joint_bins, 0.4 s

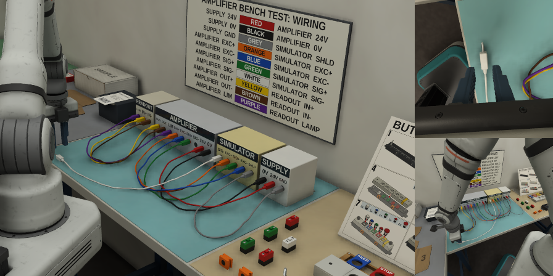R joints -28 32 118 -1 31 -32, 472 214 57, 0 -1 -100, 86 -50 0, 24. Torso joints 539. Base. Camera -719 -658 700, 86 31 -40, 35 -94 4

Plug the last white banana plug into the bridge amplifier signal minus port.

128 138 129 128 117 128 55 128 128 128 128
